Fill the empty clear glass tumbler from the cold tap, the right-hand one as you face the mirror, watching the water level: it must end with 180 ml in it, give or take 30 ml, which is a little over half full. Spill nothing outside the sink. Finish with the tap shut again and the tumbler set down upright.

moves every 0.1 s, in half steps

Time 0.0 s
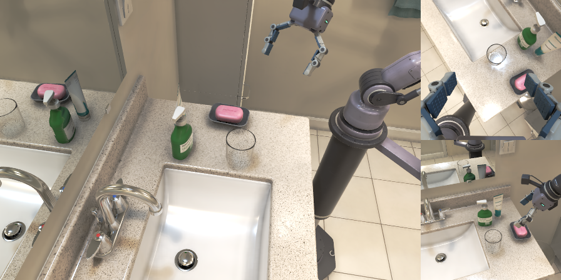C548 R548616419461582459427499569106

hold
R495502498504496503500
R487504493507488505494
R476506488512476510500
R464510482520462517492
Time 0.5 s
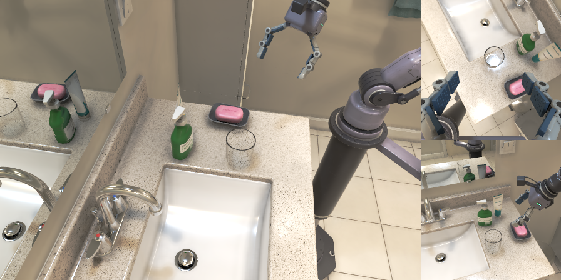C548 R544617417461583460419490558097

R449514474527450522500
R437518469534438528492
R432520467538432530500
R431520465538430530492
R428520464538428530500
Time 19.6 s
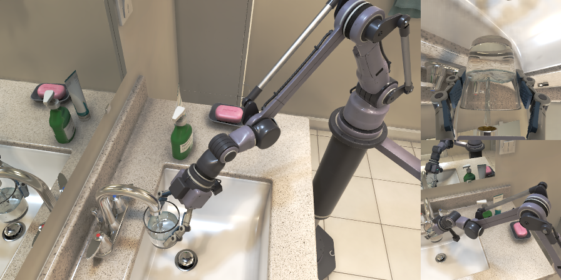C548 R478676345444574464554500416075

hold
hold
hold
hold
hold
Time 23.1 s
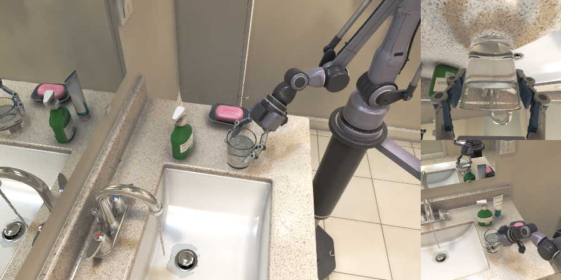C548 R524676403443574464554500416075

R500508500
hold
hold
R500498500500500500500
hold
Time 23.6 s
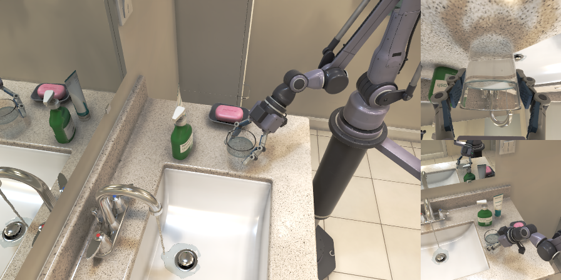C548 R524676403444574464554500416075

hold
hold
R500500500500500500530
hold
hold
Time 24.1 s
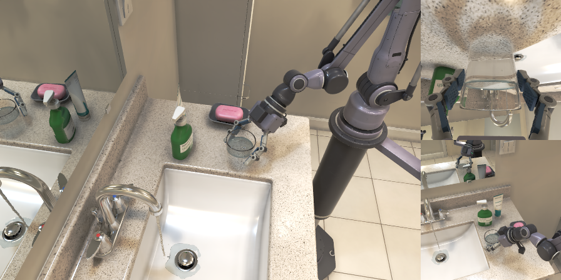C548 R524676403444574464554500416094

hold
hold
R504494503
R506486504
R513472507
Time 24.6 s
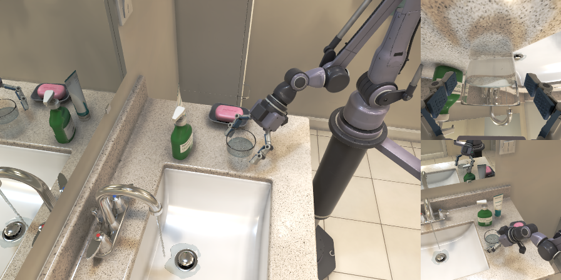C548 R525675403444574464554500416106

R516456510502500499491
R520442508505500502500
R519432506509498504500
R513428500516498505486
R506426490521496507500
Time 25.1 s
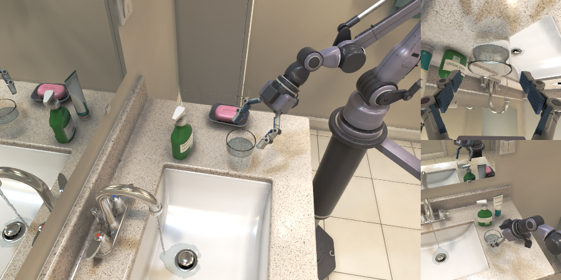C548 R530659405443576469555507417087

R490436480524496508483
R470454471525494505500
R447478462522494504489
R428502455517494503500
R418516452514494502492
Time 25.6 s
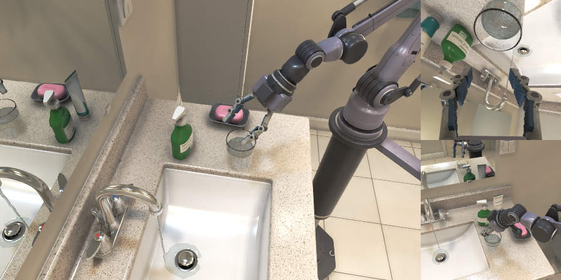C548 R520649397441579482559527423062

R411522453512492501500
R410526451511492499493
R409528452511494499500
R410526454513494500495
R409526456513496500500
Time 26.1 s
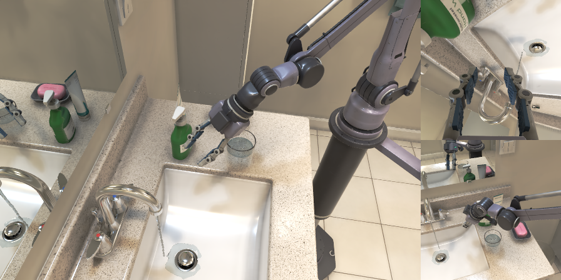C548 R495656383442580488563535431044

R407526457514498497500
R405524458516500496500
R410526463517500498500
R412532468516502496500
R421538477513502496500
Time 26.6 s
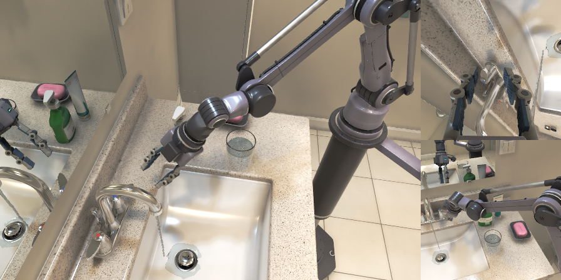C548 R470663372444583500565543437043

R432542485510502497500
R447540493
R463536498503500501500
R478528500
R487518500500500500500
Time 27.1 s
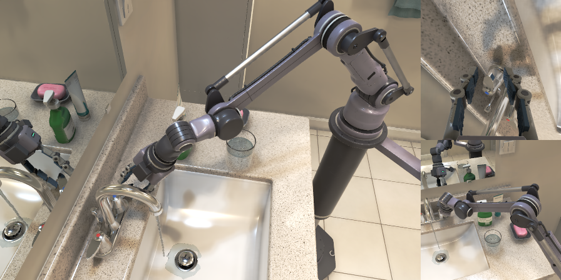C548 R457673370446584505565546439043

R494510501
R498504501
hold
R500500500500500500465
hold
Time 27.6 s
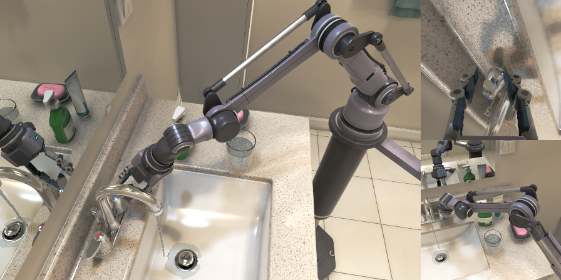C548 R456675370446584505565546439043

hold
hold
hold
hold
hold
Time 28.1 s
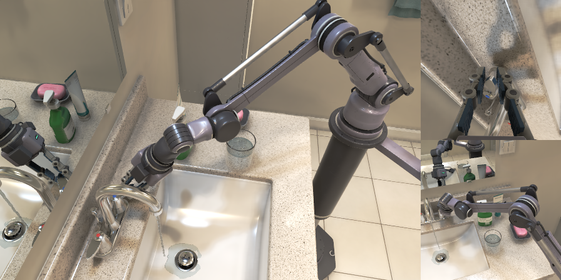C548 R456675370445584505564546439019

hold
R500502500500494500500
R498500501500486500500
R493500504500474500500
R489500505499466498500
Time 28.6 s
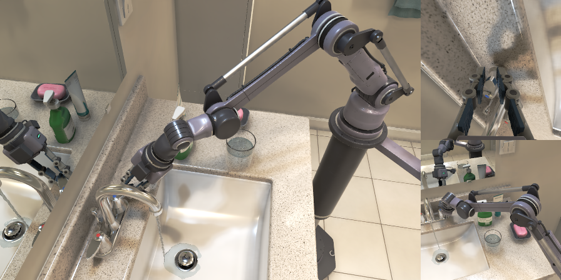C548 R455675371445583500570546446019

R487500506499464498500
R487500504500462500500
R486500503501462502500
R486500503501464502500
R485500501500464500500
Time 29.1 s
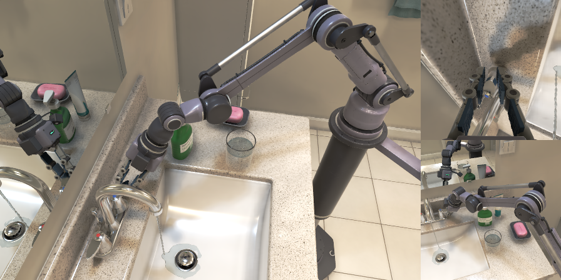C548 R452675373449584481585545473019

R484500499500462500500
R484500499501462502500
R485500496501466502500
R487500496499474503500
R491500496498482501500
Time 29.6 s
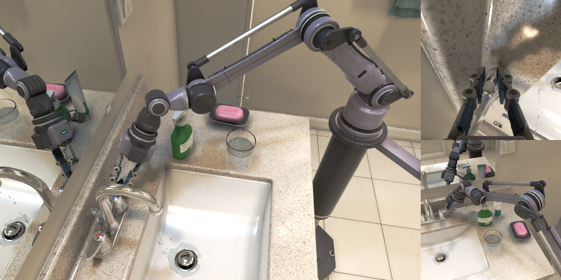C548 R449675374458584466589545501019

R493500495500490500500
hold
hold
R500500500500500500500
hold
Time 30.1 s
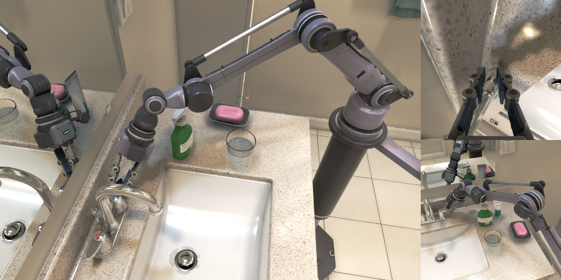C548 R449675374459584464589545505019

hold
hold
R500500500500500500516
hold
hold
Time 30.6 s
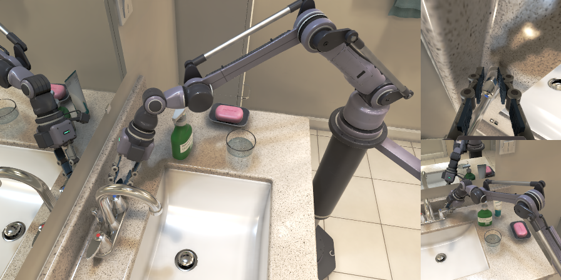C548 R449675373459584464589545505023

hold
hold
R501494502
R503488501
R510474506
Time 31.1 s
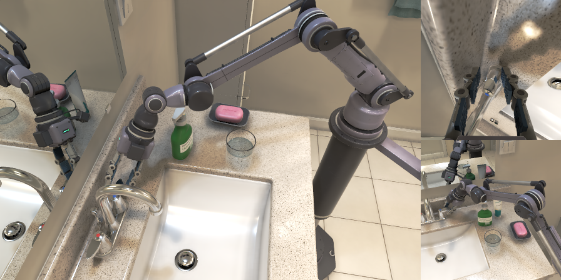C548 R449673374459584464589545505035

R518460513501500502510
R523446520
R528434520500500500519
R530424521
R532420520500500500511
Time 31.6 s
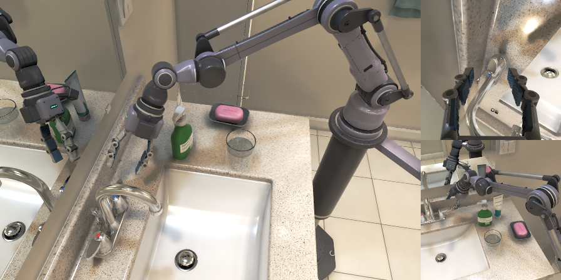C548 R456658378459584464589546505057

R529426517
R523436515500500500504
R517454512
R513470507
R506484504
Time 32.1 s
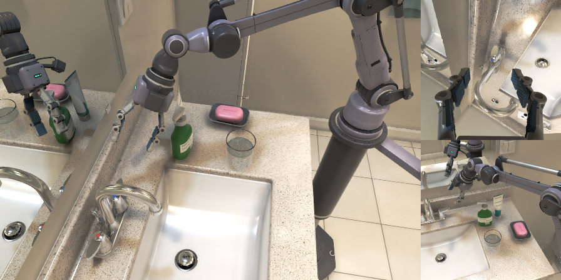C548 R462642382459584465589546505070

hold
hold
hold
hold
hold
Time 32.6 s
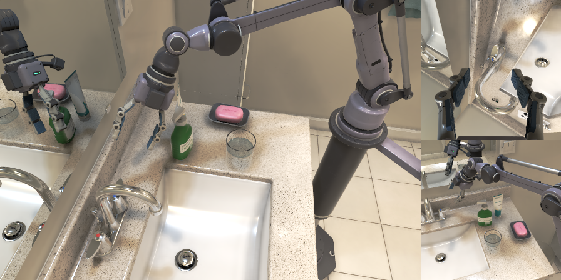C548 R462642382459584465589546505070

hold
hold
hold
hold
hold
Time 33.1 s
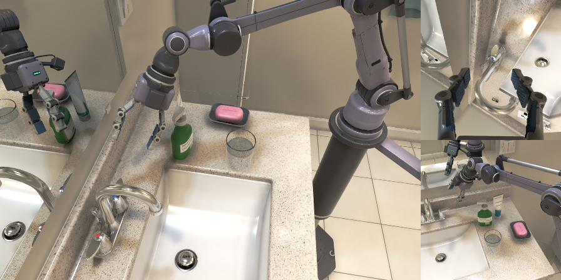C548 R462642382459584465589546505070

hold
hold
hold
hold
hold
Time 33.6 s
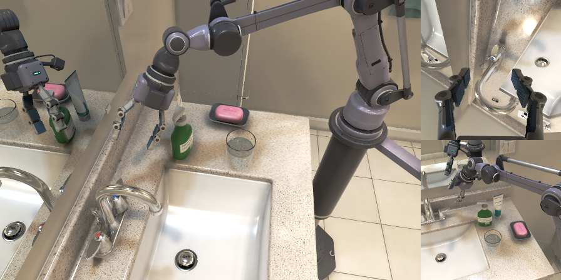C548 R462642382459584465589546505070

done
